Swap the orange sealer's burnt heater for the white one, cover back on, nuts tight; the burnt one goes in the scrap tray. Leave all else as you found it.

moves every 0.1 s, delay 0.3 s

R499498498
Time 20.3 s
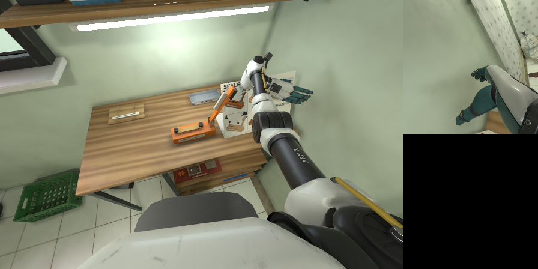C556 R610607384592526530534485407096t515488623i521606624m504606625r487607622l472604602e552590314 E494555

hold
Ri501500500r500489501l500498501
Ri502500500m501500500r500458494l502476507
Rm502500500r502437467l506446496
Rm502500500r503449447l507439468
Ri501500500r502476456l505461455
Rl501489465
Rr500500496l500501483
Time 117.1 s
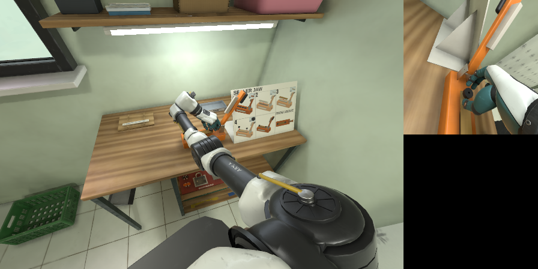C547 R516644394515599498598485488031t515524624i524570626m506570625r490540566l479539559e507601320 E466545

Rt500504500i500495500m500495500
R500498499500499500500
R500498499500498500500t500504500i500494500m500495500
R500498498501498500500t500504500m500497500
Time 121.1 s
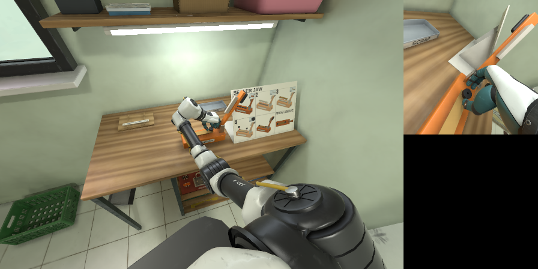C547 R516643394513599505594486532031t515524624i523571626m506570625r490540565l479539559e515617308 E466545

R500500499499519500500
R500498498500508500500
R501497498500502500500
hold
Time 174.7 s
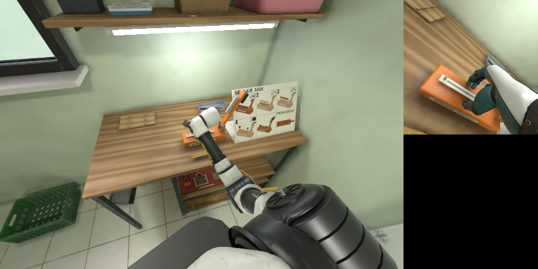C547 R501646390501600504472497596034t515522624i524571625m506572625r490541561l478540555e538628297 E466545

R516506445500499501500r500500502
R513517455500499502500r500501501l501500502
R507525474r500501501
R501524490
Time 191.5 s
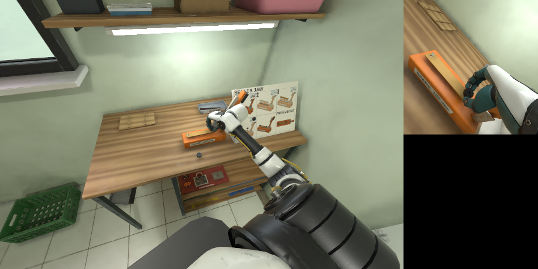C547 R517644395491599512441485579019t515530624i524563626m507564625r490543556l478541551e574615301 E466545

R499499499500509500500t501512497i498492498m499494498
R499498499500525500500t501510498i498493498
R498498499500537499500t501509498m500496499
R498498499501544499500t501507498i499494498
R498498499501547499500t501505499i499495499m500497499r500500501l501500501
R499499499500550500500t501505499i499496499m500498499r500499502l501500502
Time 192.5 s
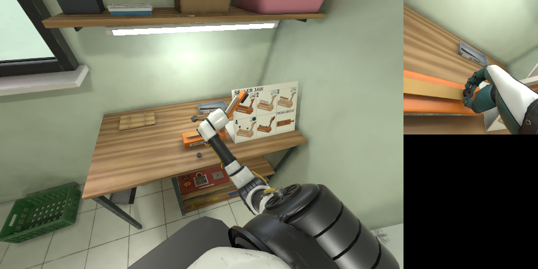C547 R517644395501599514515486598020t515528624i524563626m506564626r490543557l478541552e545628296 E466545

R499499500500552499500
R499498500500548499500t501508498i499495498m500497499
R499498499500542499500t502510498i499494498m500496499r500501499l501501499
R500498499500536500500r500501498l500501498
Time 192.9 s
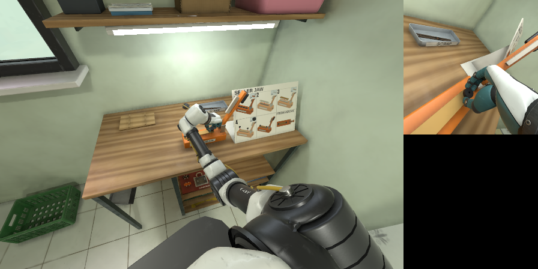C547 R517644395511599509577486562020t515528624i524563626m506564625r490542559l478540553e522623303 E466545

R500498499500523500500t502513497i498492498m500494498
Rt502508498i499494498m500495498r500501498
Rt502507498m500496498
R500498498500500500500t502506499i499495499m500497499
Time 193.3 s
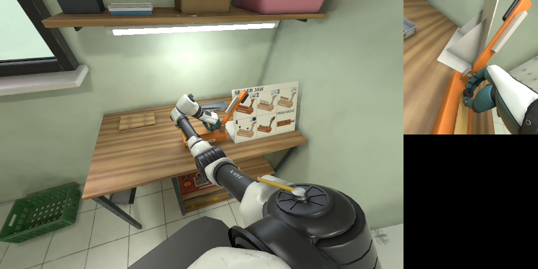C547 R517644395515599501599485505020t515529624i524563626m507565626r490542558l478541553e510607316 E466545

Rr500499501l501500501
Rt501506499i499496499
R500498498500499500500t500502499i500498499m500499499r499500500l500500501
R500497498500496500500t500499500i500501500m500501500r500501499l499500499
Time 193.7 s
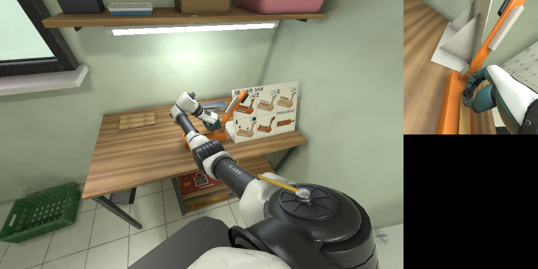C547 R517644395515599500599485497020t515528624i524563625m507564625r490543556l478541551e508604319 E466545

R500495498500484500500t500497500i500503500m500503500
R500494498500471500500t500495500i500505500m500505500
R500494497500464500500
R501495497501458500500t500498500i500504500r500499502l501500501
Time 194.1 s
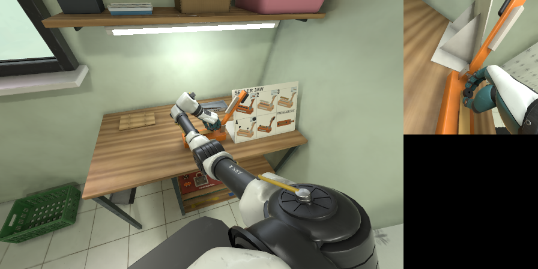C547 R517644395515599500599485499022t515528624i524564626m507565625r490543557l478541552e509605318 E466545

R501496498501453500500r500497504l502497503
R501498498500447500500r500499503l501498505
R501497498500442500500r500499506l500499503
R502498498501441500500r500499505l500500502
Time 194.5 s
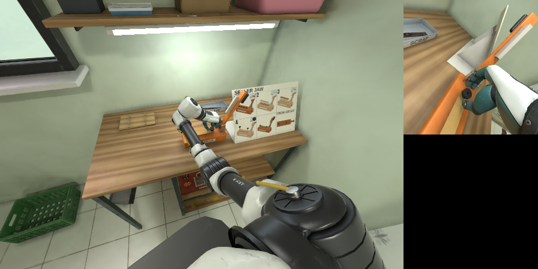C547 R517642395513599506588486545031t515523624i524569626m507570625r490543557l477541551e517618308 E466545

R502498498501443500500r500499505l501500502
R501499498500448501500
R500501499500451501500l500500502
R500502499500455501500l500500502
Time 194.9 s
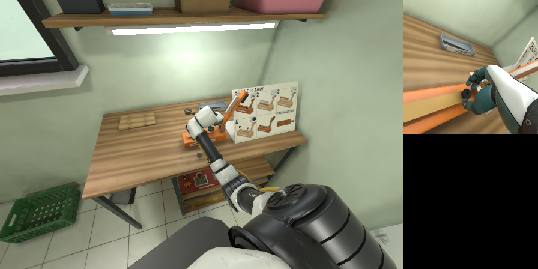C547 R518642395505599514530485594032t515523624i524570626m507570625r490541563l478539556e539628297 E466545

R500502500500459501500i499500500
R501500500499474502500
R501499500l500500501
R500499499499499501500
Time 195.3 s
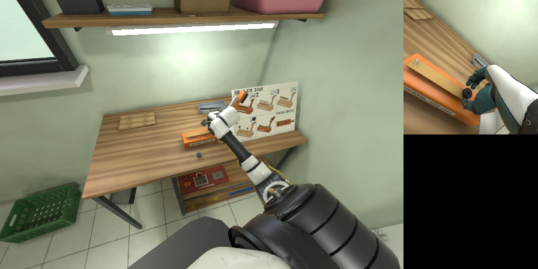C547 R517643395496599514462485591032t515523624i524570626m507570625r490540566l479539558e566621298 E466545

hold
Rt500505500i500494500m500495500
R500499500500501500500
Rt500505500i500494500m500495500
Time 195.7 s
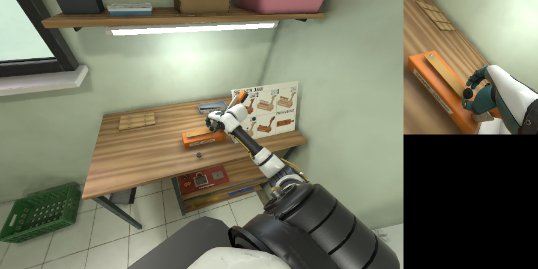C547 R517644394491599512442485580032t515523624i523570626m507570625r490540566l479539559e573615300 E466545

R500499499500502500500i500497499m500499499
Rt501510497i500495498m499496498r500500499l501500499
R499498499500502500500t501518495i499491497m499492497r500500497l501500497
R499498499500505500500t502521493i499489496m499490496
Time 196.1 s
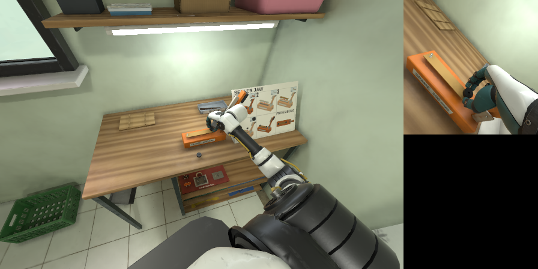C547 R517644395491599512443485581023t515527625i523565626m507566626r490540566l478539560e573615301 E466545

R499498499500518500500t502519494m500491497r500500497l501500497
R498498499500532500500t502520493i498489497m500491497r500500497l501500497
R498498499501542499500
R498498499501547499500r500500497l500500498
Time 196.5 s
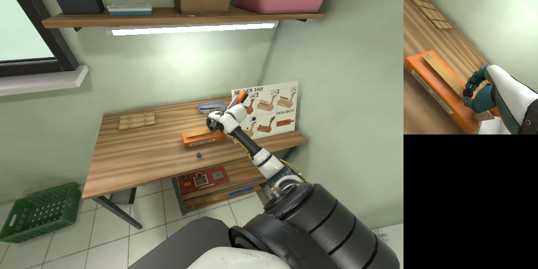C547 R517644395492599512446485583019t515530624i524563625m506564625r490540563l479539557e572616300 E466545

R498498500500550499500r500500497l500500498
R498498500500555499500t502518495i498490497
R498498500500560499500t502516495i498491497m500493497r499501498l500501498
R498499500500561499500t502515496i498492498m500494498
